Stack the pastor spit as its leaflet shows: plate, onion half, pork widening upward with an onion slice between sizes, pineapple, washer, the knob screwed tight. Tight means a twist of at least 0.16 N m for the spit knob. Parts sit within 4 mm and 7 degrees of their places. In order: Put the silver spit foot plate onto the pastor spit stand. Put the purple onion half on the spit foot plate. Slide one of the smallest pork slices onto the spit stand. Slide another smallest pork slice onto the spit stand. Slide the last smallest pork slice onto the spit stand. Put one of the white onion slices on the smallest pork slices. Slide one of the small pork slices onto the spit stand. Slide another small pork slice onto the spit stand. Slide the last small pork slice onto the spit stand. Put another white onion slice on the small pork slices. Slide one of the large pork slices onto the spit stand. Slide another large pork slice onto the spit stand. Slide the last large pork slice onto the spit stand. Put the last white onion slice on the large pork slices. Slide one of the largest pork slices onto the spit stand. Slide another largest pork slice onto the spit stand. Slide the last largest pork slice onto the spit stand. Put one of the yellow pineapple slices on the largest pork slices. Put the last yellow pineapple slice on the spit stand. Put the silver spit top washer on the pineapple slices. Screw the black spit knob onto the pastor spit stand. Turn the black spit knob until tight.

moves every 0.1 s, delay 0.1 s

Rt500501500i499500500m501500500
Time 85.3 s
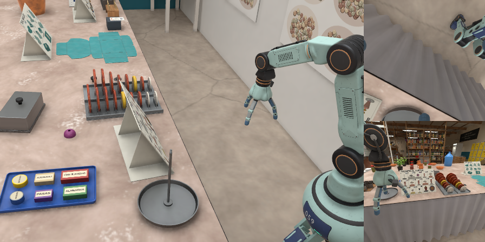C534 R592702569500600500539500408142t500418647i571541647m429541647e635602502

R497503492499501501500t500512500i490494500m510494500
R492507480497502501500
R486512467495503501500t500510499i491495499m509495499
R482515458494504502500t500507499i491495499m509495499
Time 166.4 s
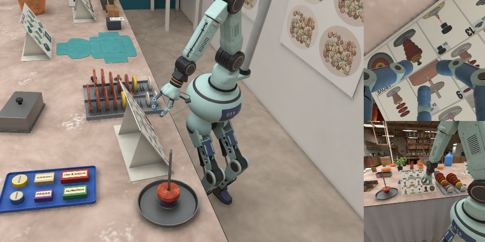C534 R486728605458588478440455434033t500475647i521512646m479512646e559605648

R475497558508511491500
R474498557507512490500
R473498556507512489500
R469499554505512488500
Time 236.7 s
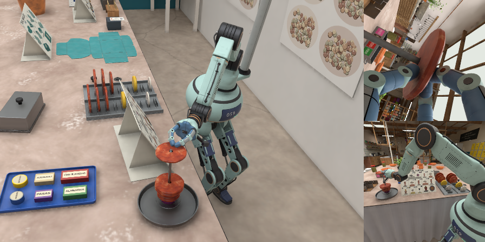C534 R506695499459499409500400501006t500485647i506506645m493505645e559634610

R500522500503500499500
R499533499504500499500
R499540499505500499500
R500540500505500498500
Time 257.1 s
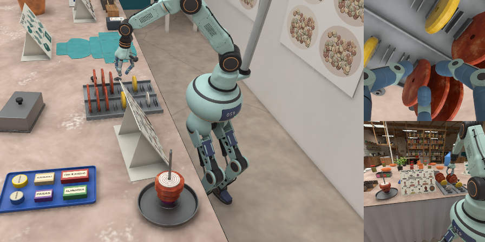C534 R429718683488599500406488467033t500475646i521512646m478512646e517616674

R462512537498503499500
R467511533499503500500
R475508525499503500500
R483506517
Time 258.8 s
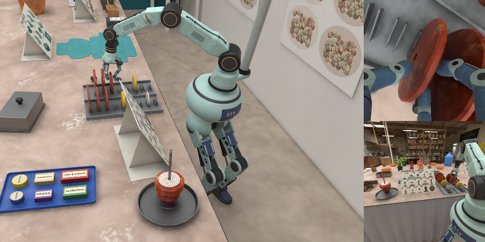C534 R411735702490599497404490473033t500476646i521512646m478512646e496640688

Rt500504500i496497500m504498500
Rt500504500i496498500m504498500
Rt500504500i496498500m504498500
Rt500504500i496498500m504498500
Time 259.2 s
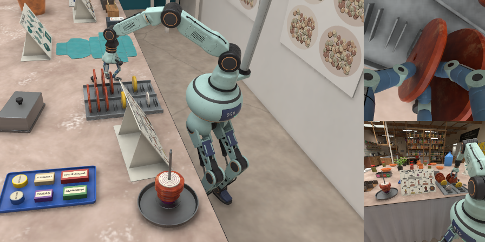C534 R411735702490599497404490473023t500480646i516509647m483510647e496640688

Rt500504500i496497500m504497500
Rt500499500i498499500m504497500
Rt500499500i500500499m505497500
Rm505497500
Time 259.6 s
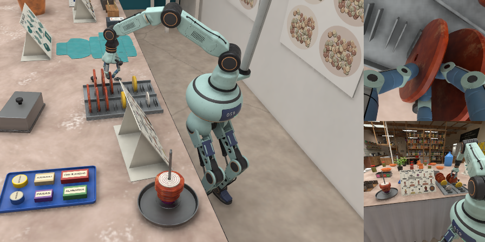C534 R411735702490599497404490473016t500483647i513508647m487508647e496640688

Ri501500500m505497500
Rm506496499
Rm506496499
Rt500504499i497498499m504497497
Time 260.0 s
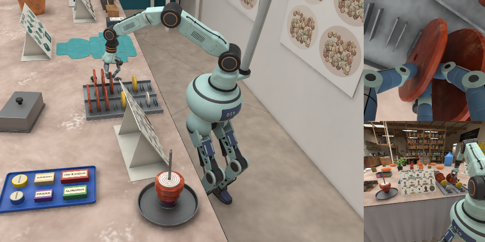C534 R411735702490599497404490473014t500481647i514508647m491506648e496640688

Rt500507497i493496496m507495494
Rt500510496i489494494m511493492
R500498500t500509496
R501489500t500509496i494496497
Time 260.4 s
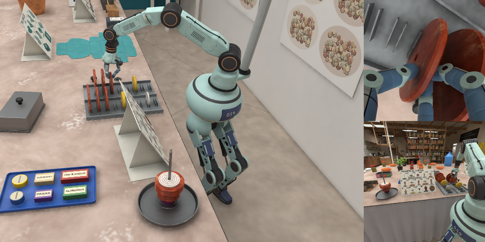C534 R411735702490599497404490473007t500483646i509506644m495505646e496640688

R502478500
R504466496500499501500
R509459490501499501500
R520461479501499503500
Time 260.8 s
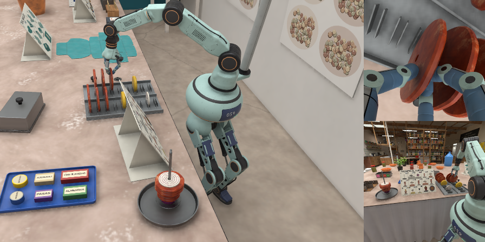C534 R412724701489599497405489473006t500484646i509505644m496505645e501632686

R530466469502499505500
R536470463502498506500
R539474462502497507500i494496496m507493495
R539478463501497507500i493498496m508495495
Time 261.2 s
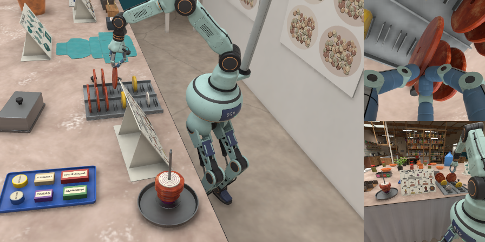C534 R423711689482598500406483470001t500488644i509503644m497502644e515618679

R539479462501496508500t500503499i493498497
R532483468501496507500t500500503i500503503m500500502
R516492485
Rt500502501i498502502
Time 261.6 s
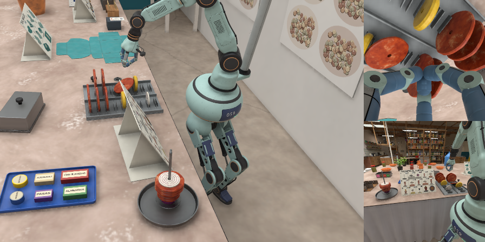C534 R439702672470595501411472465000t500489645i509503644m496502645e536606670

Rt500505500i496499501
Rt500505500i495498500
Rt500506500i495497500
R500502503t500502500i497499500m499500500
